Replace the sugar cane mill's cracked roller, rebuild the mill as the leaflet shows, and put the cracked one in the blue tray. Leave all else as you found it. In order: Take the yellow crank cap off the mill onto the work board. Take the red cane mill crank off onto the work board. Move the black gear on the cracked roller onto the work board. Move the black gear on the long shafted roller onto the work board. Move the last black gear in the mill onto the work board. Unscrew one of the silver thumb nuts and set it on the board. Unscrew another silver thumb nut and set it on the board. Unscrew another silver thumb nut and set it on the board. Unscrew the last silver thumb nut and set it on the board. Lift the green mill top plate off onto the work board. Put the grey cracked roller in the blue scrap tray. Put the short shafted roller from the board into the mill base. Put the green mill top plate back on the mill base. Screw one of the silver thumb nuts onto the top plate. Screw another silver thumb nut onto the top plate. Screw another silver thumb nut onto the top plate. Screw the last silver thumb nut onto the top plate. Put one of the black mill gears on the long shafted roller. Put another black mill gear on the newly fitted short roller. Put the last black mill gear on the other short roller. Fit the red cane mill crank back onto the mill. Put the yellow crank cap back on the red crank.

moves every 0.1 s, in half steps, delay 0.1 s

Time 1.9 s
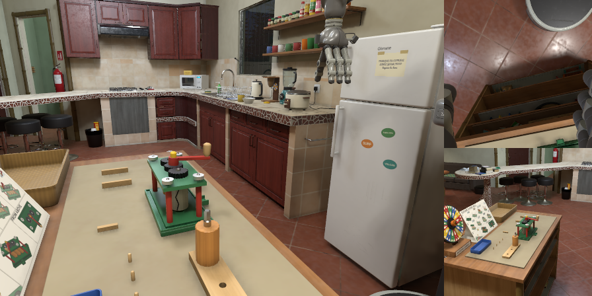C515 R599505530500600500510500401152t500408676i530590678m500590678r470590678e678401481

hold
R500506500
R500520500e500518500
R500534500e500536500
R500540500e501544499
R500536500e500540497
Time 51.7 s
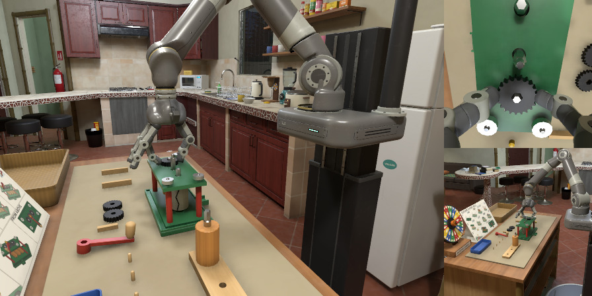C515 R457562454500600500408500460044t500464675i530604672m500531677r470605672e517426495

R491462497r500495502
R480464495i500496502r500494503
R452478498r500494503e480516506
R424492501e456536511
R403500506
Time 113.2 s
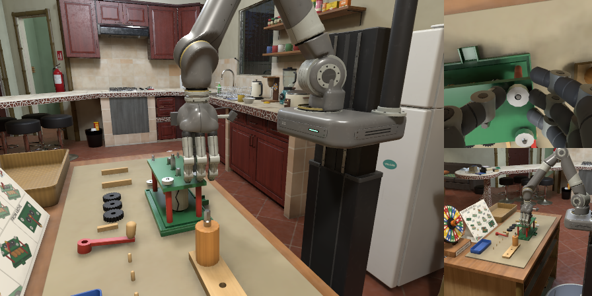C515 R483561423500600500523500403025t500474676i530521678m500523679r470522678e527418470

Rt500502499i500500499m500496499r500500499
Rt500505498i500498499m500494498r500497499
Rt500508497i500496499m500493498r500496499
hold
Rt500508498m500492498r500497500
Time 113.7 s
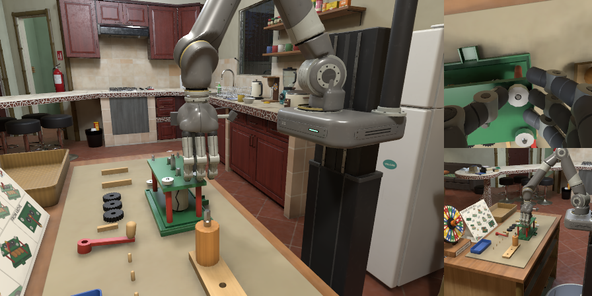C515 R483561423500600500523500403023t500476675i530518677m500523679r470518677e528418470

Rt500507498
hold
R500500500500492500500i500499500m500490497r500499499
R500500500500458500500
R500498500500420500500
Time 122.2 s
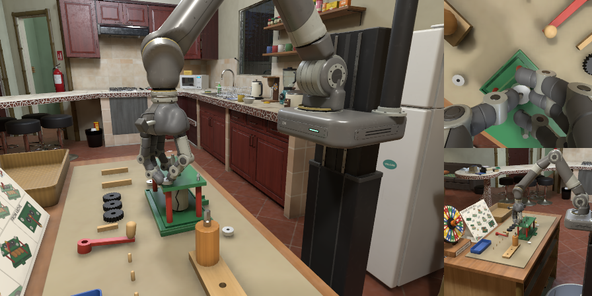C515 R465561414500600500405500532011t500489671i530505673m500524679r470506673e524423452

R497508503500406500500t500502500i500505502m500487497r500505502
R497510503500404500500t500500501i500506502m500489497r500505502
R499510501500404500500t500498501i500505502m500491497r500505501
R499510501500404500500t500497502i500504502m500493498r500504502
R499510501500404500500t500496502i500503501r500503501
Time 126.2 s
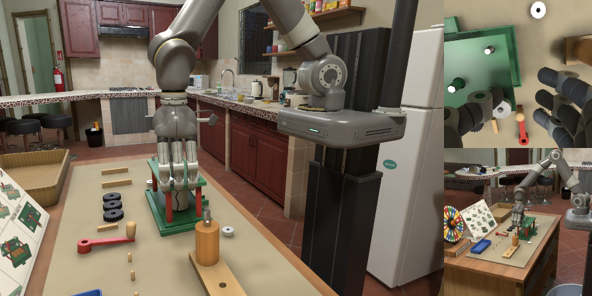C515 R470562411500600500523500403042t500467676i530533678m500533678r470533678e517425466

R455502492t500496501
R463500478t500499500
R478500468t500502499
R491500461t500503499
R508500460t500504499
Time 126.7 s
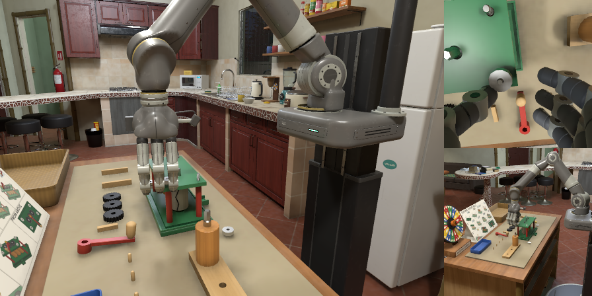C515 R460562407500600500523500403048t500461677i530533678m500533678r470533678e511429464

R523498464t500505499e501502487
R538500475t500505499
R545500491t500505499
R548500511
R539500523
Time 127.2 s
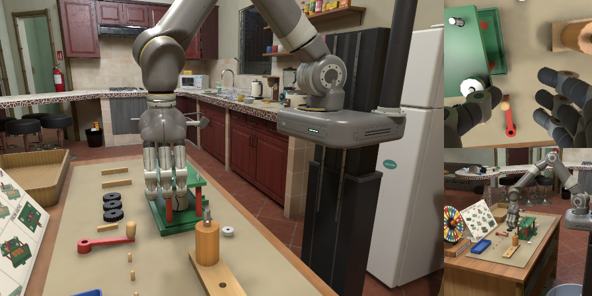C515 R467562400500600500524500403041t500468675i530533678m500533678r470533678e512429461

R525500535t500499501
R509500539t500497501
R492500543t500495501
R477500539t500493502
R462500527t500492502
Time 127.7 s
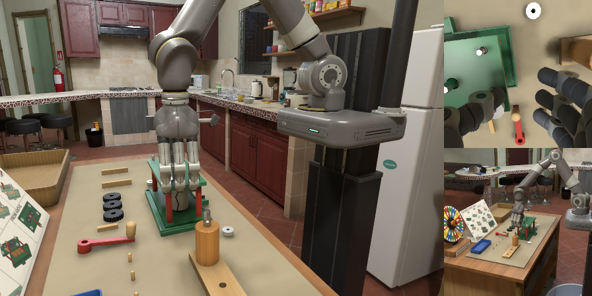C515 R472561409500600500523500403039t500471675i530533678m500533678r470533678e517425465

R452502512t500492502
R453502491
R463500478
R478500468
R491500461t500502499
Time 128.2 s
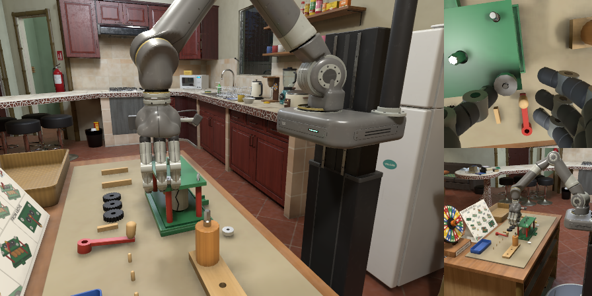C515 R461562409500600500523500403048t500461677i530533678m500533678r470533678e512429466

R508500460
R522500466t500504499
R536500477t500505499
R547500489t500505499
R551500510t500503499
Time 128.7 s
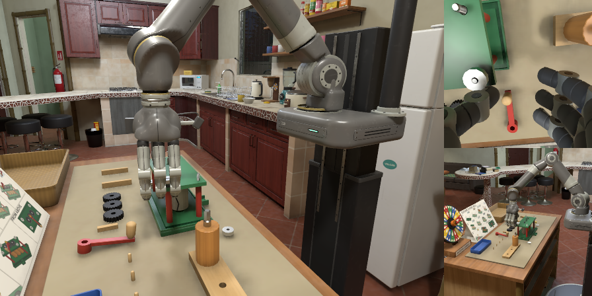C515 R464562400500600500525500403044t500466676i530533678m500533678r470533678e511430461

R540498525
R525500538
R509500542t500498501
R494500541t500495502
R477500539
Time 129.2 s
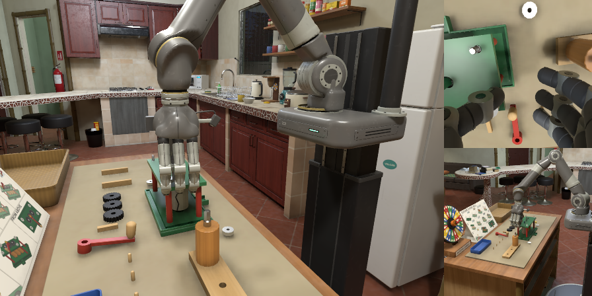C515 R472561407500600500524500403039t500471674i530533678m500533678r470533678e517425464

R462502527t500492502
R454502513t500493502
R469502501t500496501
R490500499
Rt500501500
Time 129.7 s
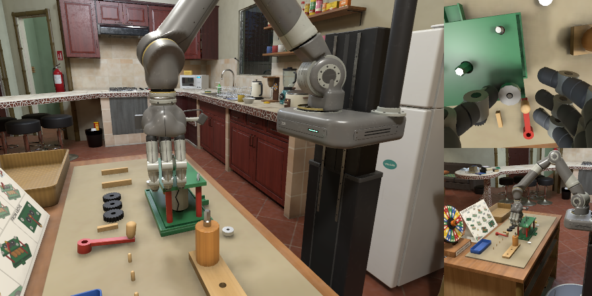C515 R465562412500600500523500403047t500462677i530533678m500533678r470533678e514427467

Rt500502499
R497500500t500503499
R486500489
R474500478t500503499
R477500466
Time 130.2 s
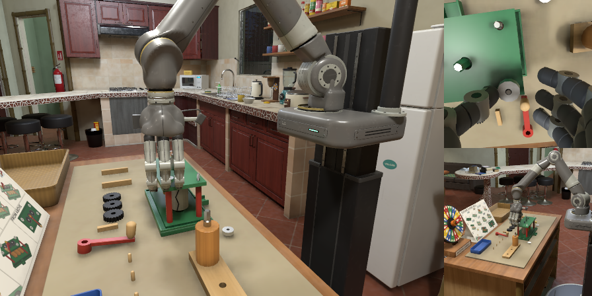C515 R463561411500600500523500403046t500463676i530533678m500533678r470533678e514427466

R489500459t500504499
R509500459
R523498464t500504499
R536500477
R545500491t500503500
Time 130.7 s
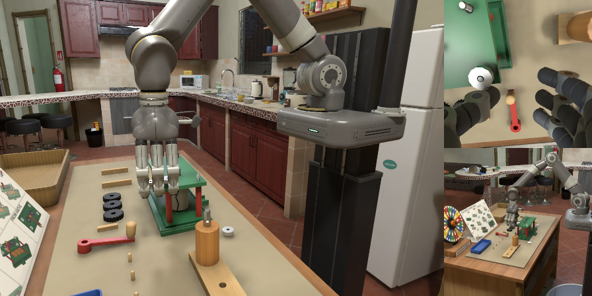C515 R463561401500600500524500403043t500466675i530533678m500533678r470533678e511430461

R545500508
R537500522t500499501
R523500534t500498501e513486524
R509500539t500497501
R492500543t500494501
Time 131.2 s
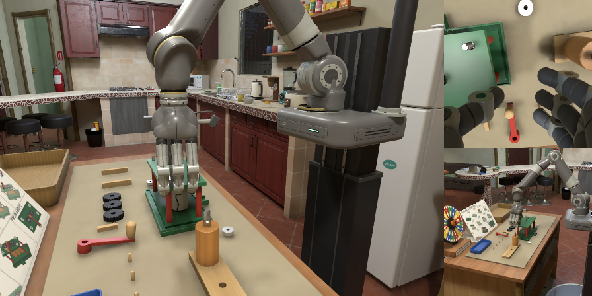C515 R472561405500600500524500403039t500470675i530533678m500533678r470533678e516426463

R475500537
R464500526t500493501
R456502513t500495501
R469502509
R487500513t500499500i500497500m500497500r500497500
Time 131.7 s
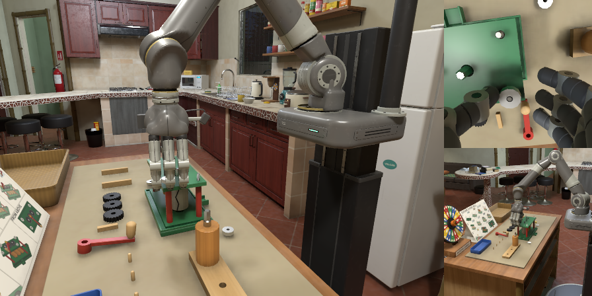C515 R465561413500600500523500403046t500463676i530533678m500533678r470533678e515426467

R497498514t500503499i500499500m500499500r500498500
R499500510t500504500i500497500m500497500r500497500
Rt500504499i500499500m500499500
Rt500506499i500498500m500497500r500497500
Rt500507500i500495500m500495500r500495500
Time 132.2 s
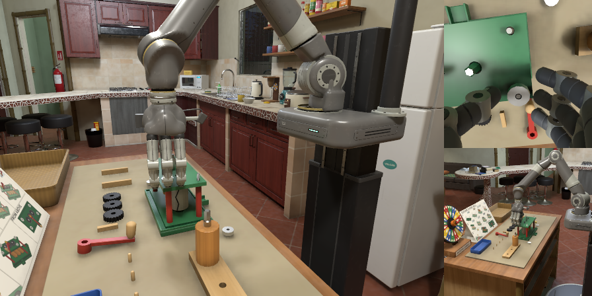C515 R464561415500600500523500403041t500466676i530530678m500530678r470530678e514426469

Rt500511500i500489500m500488500r500488500
Rt500511500i500489500m500489500
Rt500504500i500496500m500495500r500494500
Rt500499500i500496500m500501500r500497500
Rt500503499i500500499m500497499r500499499
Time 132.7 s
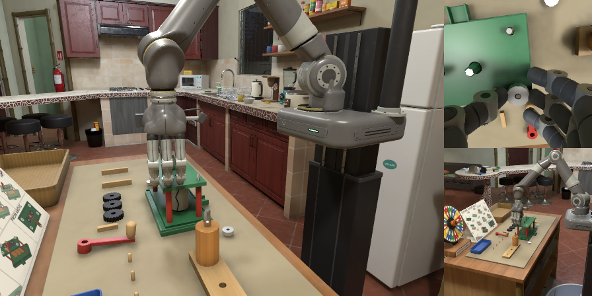C515 R464561415500600500523500403025t500475676i530520678m500523679r470519678e514426469

Rt500507498i500498499m500495498r500497499
Rt500510497i500498499m500493498r500497498
hold
Ri500498500m500492498r500498500
Rr500499500
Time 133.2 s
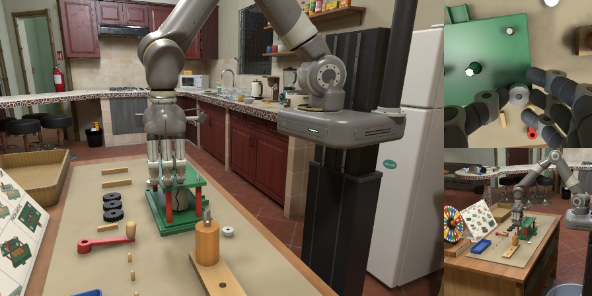C515 R464561415500600500523500403023t500477675i530518677m500524679r470516676e514426469

Rr500499500
Ri500499500m500491498r500499500
R500500500500494500500
R500500500500458500500
R500498500500420500500
R500498500500402500500
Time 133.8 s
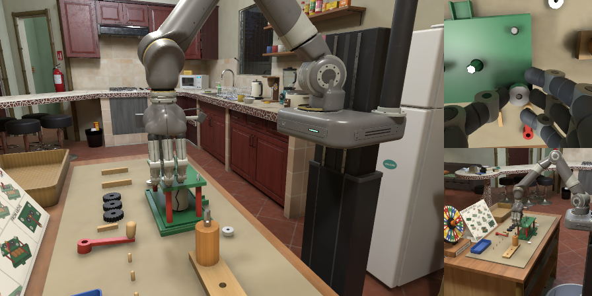C515 R464561415500600500536500407023t500477675i530517677m500524679r470514677e514427470

R499498499500406500500
R500494500500442500500i500499500m500490497r500499500
R501488501500480500500
R501474499
R501464493500506500500
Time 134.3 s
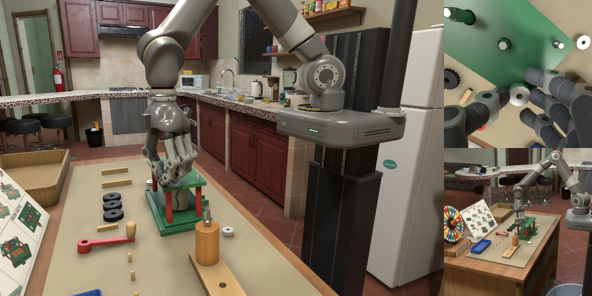C515 R464560415500600500584500446023t500477675i530516677m500524679r470514677e512428475

R501466465500528500500
R500478431500554500500
R500496405501574499500
R501510401500580500500
R500532414500570500500
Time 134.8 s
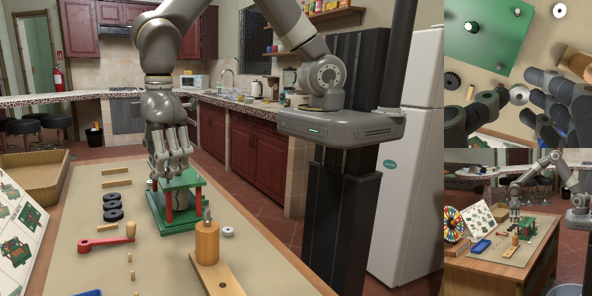C515 R464553402500600500560500420023t500477675i530516677m500524679r470514677e513428466

R502556435500552500500
R499582460499528501500e464546460
R500598483499510501500
R499602499m500489497
R499600501
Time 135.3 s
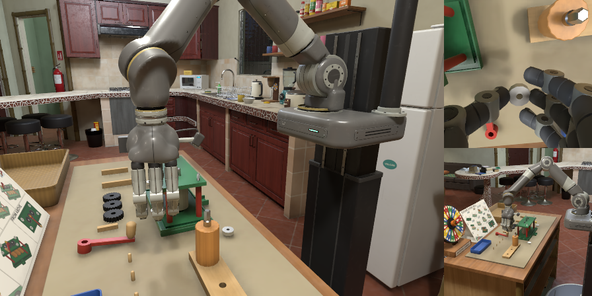C515 R464571386501600501523501403023t500477675i530516677m500524679r470514677e505439451

R500584503
R501566501
R500544503
R501530501t500505499m500491497
R500514500t500502500m500497499
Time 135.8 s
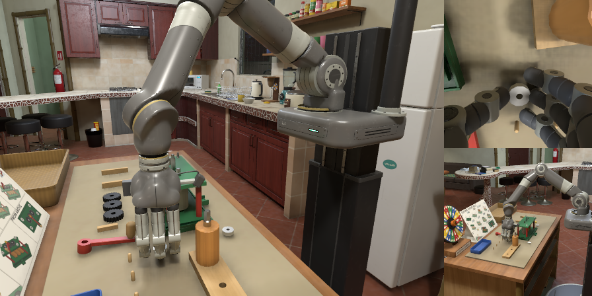C515 R464591386501600501523500403023t500477675i530516677m500524679r470514677e498451445

R501504501t500499500i500501500m500501500r500501500
Rt500498500i500503500m500502500r500503500
Rt500497500i500504500m500503500r500504500
Rt500496500i500505500m500504500r500505500
Rt500490500i500512501m500507499r500514501
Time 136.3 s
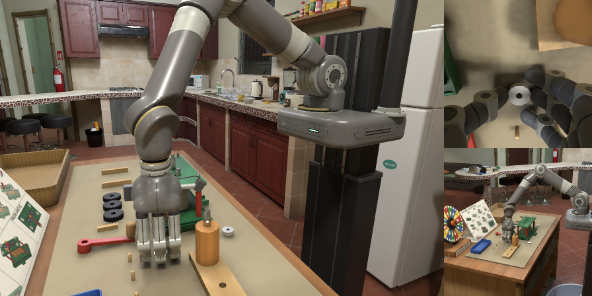C515 R464593386500600500523500403027t500475676i530518677m500526679r470516677e498452444

Rt500492500i500512501m500505499r500514501
hold
hold
Ri500502500
Rr500501500
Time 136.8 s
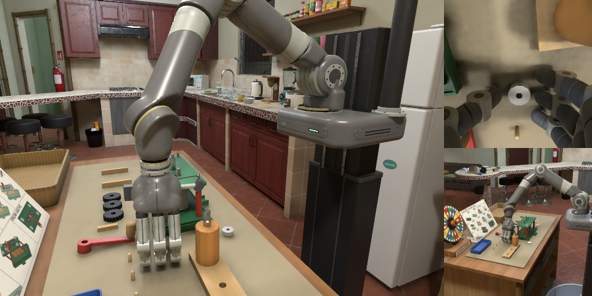C515 R464593386500600500523500403042t500466676i530531678m500532679r470531678e498452444

hold
Rm500499500
hold
R500496500t500496500i500504500m500503499r500505500
R500476500t500487500i500513500m500512500r500513500
R500448500t500480500i500521500m500521500r500521500
R499418501t500474500i500526500m500526500r500525500
R500400500t500471500i500527500m500528500r500527500
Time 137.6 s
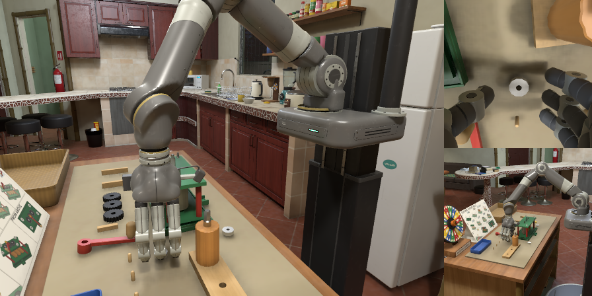C515 R464586386500600500523500403068t500454676i530546678m500546679r470546678e500448446

R500392500t500473500i500525500m500525500r500525500
R500390503m500516499
R499392516m500508499
R498402534500510500500
R498428562501542499500e543452545
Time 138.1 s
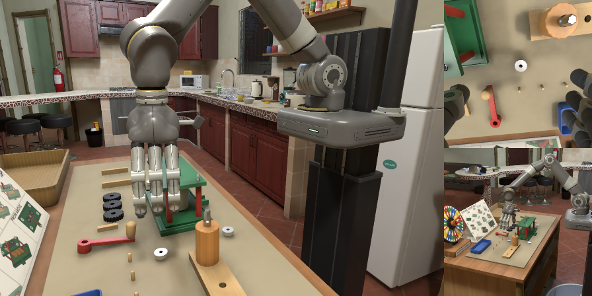C515 R464556389499600500522500403126t500425676i530574678m500574678r470574678e510433454

R497458589501574499500
R496482605500586497500
R496494610499584499500
R495500612500580500500
R495500612501578499500
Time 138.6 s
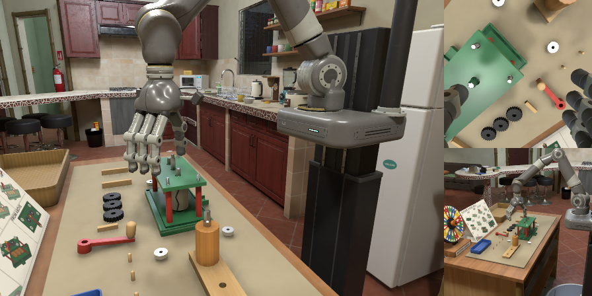C515 R463548414500600499455499411127t500423676i530575678m500574678r470574678e523421466

R498500609501576499500
R499500602501572499500
R498500579501556499500
R498500554501538499500
R499502527503520500500
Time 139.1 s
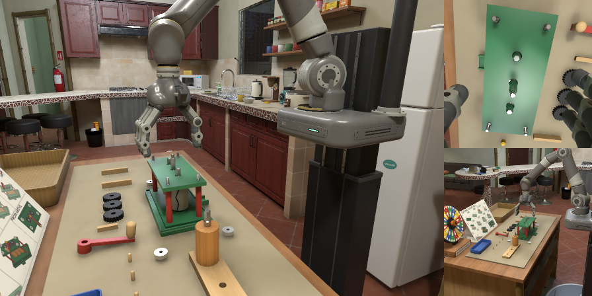C515 R463548440500600499410500456128t500423676i530575678m500574678r470574678e531416472

R499500507
hold
R500500500500498500500
R500500500
hold
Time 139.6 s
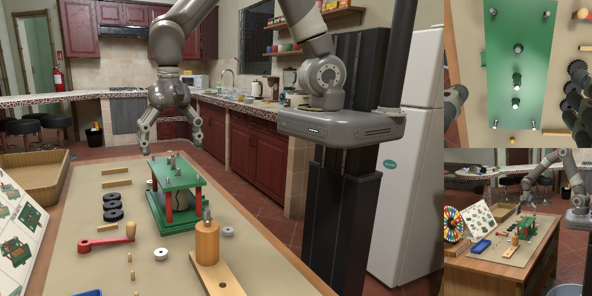C515 R462548443500600500408500460128t500423676i530575678m500574678r470574678e532415472

hold
hold
R500518500
R500538500
R500554500
R500556500
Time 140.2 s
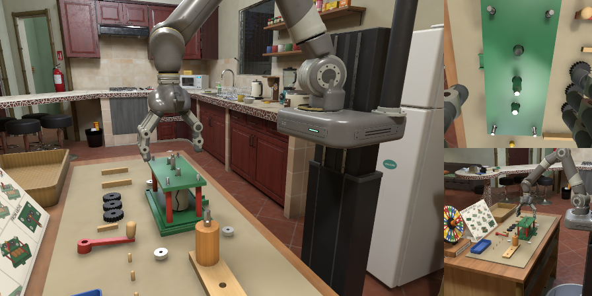C515 R462554442500600500408500460128t500423676i530575678m500574678r470575678e529417472

R501552501
R501546501t500505500i500497500m500496500r500497500
R500536500i500496500m500495500r500496500
R500526500i500496500m500496500r500496500
R500512500i500499500m500499500r500499500
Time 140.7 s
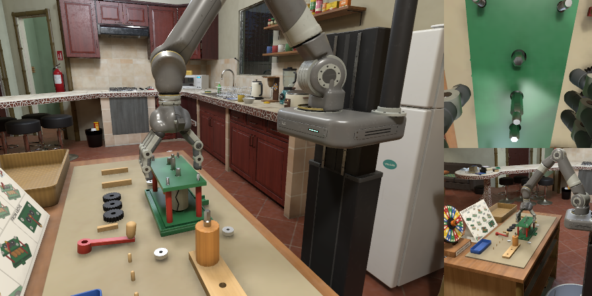C515 R462566443500600500408500460120t500427676i530572678m500571678r470572678e521422470

Rt500510501i500496501m500495501r500496501
Rt500499500i500499500m500498500r500499500
Rt500507501i500495501m500494501r500494501
Rt500514501i500491501m500491501r500491501
Rt500524500i500486500m500486500r500486500
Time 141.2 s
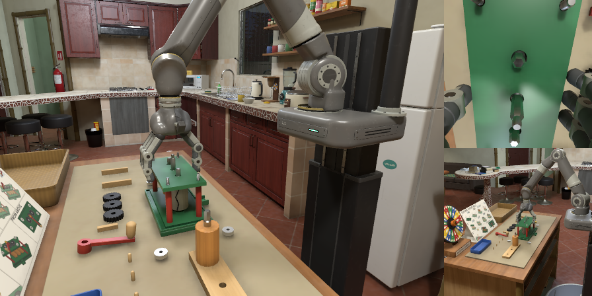C515 R463567443500600500408500460112t500431677i530568679m500566679r470568679e520422470

Rt500523500i500488500m500488500r500489500
Rt500524499i500488500m500486500r500488500
Rt500525499i500488500m500485500r500487500
hold
Rt500524499
hold
R500498500
R500488500
R500476500
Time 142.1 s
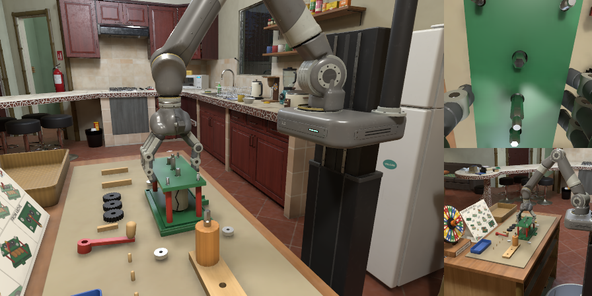C515 R463567443500600500408501460106t500434677i530564679m500563678r470563679e520422470

R500468500
R500466500
R500468500
R500460500
R500448500
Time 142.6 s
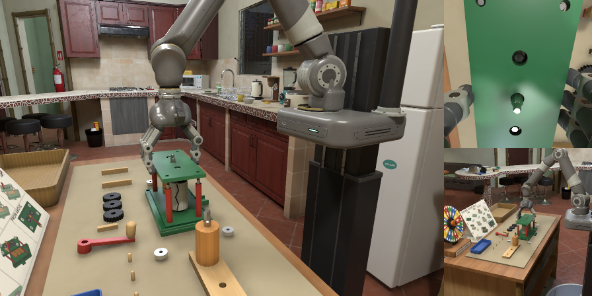C515 R463561443500600500408500460106t500434677i530564679m500563678r470563679e524419471

R497440503
R482446516
R461460535
R437478556e474514527
R423492571
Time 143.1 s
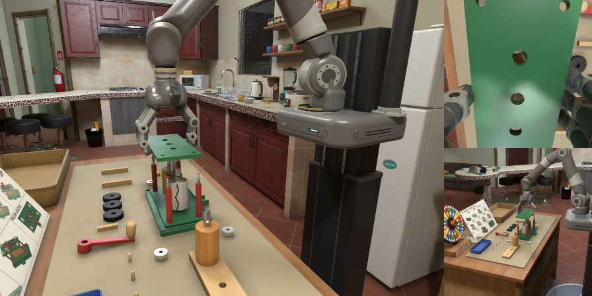C515 R458548446500600500408500460106t500434677i530564679m500563678r470563679e530416473

R418498576
R418498573
R418496573
R418496573
R419496575
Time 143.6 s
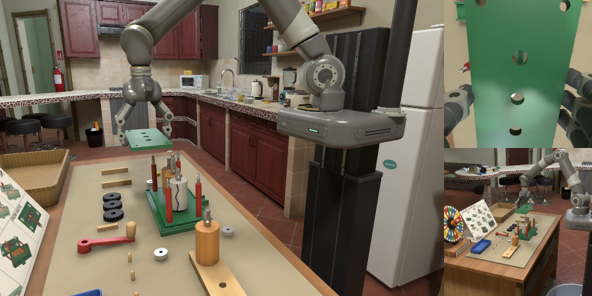C515 R436548466501600500408501460106t500434677i530564679m500563678r470563679e517424481

R418494573500502503500
R418494573
R419496572
R418502573
R421512571
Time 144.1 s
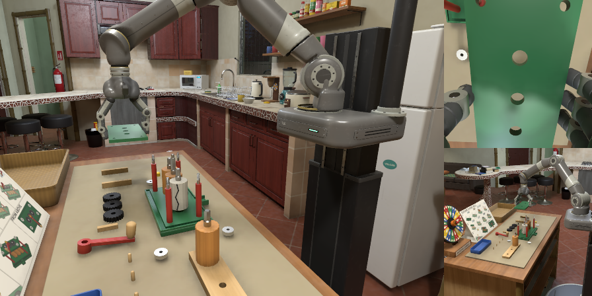C515 R413548486500600500408500461106t500434677i530564679m500563678r470563679e503437489

R432538562
R447566549501502501500
R469590526
R486600509
R497602500
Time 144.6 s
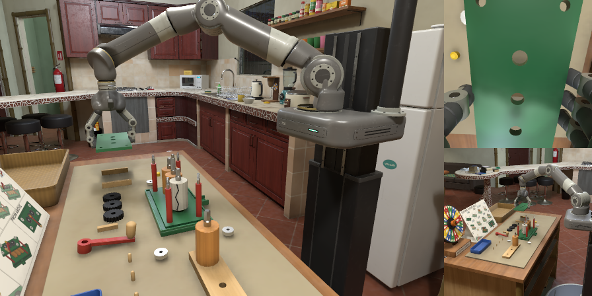C515 R397563501501600500408501462106t500434677i530564679m500563678r470563679e489459494

R500598497e480550512
R501582496
R501558499
R501534499
R501526499t500519500i500491500m500489500r500491500
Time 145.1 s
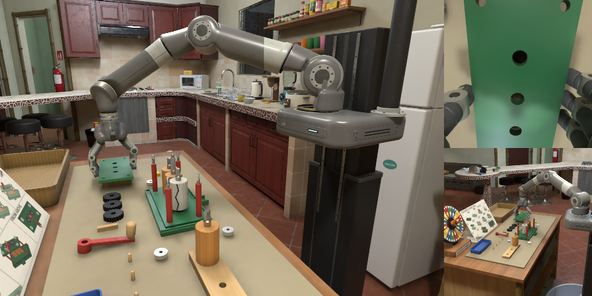C515 R397588501501600500408501462106t500434677i530564679m500563678r470563679e484472496

R500512497t500506500i500497500m500496500r500497500
Rt500499500i500501500m500501500r500501500
R501500499t500498500i500502500m500502500r500502500
Rt500497500i500503500m500503500r500503500
Rt500496500i500504500m500504500r500504500
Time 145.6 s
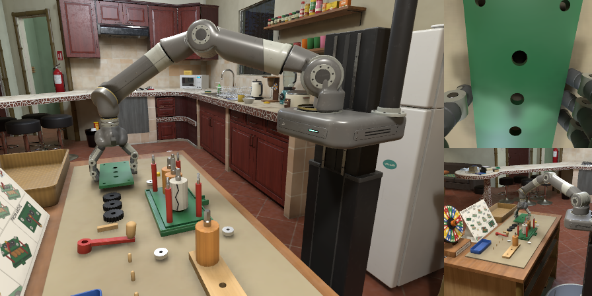C515 R396591501500600500408500462110t500432676i530565679m500565678r470565679e483475496

Rt500490500i500509500m500509500r500509500
Rt500492500i500507500r500507500
hold
Rt500499499i500502499r500502499
hold
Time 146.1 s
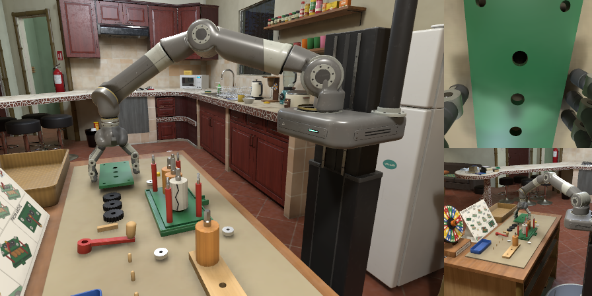C515 R397591501500600500408500462127t500423677i530573679m500574678r470573679e483474496

hold
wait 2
R500484500
R500466500
R500460500
R500468500
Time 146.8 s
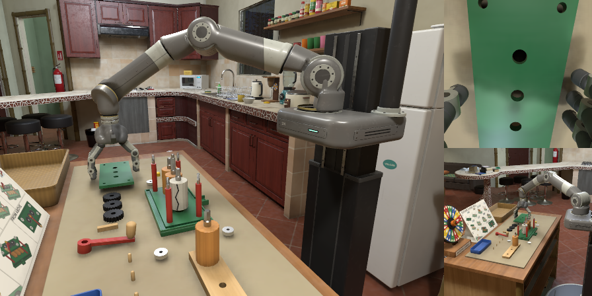C515 R397588501500600500408500462127t500424676i530574678m500574678r470574678e484472496

R500484500
hold
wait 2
Rt500499501i500503500m500501500r500503500
Rt500495501i500511498m500505500r500511498
Rt500489501i500531491m500511500r500531491
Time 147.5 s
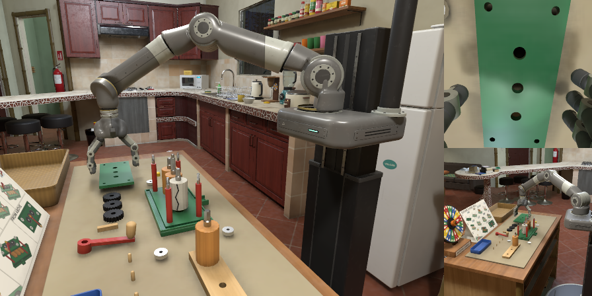C515 R397584501500600500408500462128t500423676i530575678m500574678r470575678e485470496

Rt500487500i500542484m500514500r500542484
Rt500492501i500534484m500511500r500534484
Rt500493499
Ri500508493r500508493
Ri500505496r500505496
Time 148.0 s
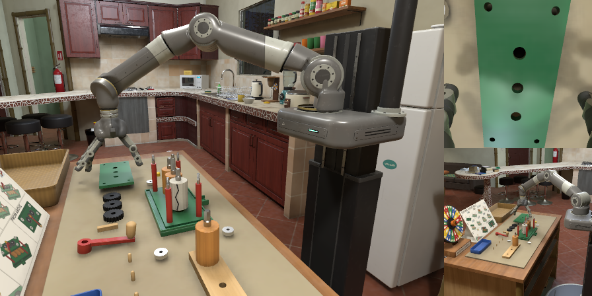C515 R397584501500600500408500462152t500410677i530618663m500590678r470618663e485470496

hold
R500488500500506500500t500508500i500506495m500492500r500506495
R500468500500518500500t500512500m500488500
R501442499500532500500t500512500
R503418500500544500500t500509499m500490499
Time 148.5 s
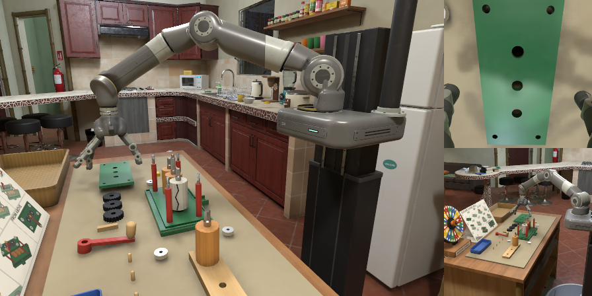C515 R396580501500600500405500468145t500414677i530623659m500583679r470623659e485468495

R501404499500552500500t500508499m500490499
R503400497499556499500t500507500m500489500
R514406486499562499500t500507500m500488500
R532418470500568500500t500507500m500488500
R550440451501570499500t500507500m500488500
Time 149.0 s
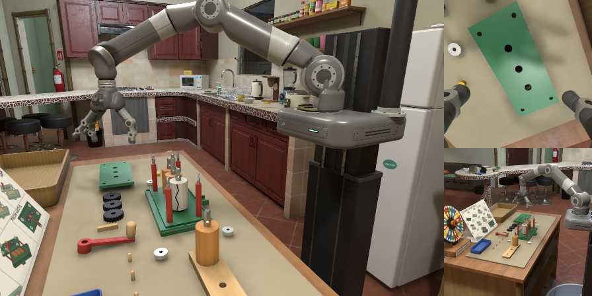C515 R398556500500600500402500518117t500426676i530623658m500567678r470623658e491454490

R564468437500566497500t500507500m500488500
R570490431499560499500t500508500m500488500
R571498430500556500500t500509500m500488500
R574500429501556499500t500509500m500488500e546450461
R572500428500556497500t500510500m500488500e545456462
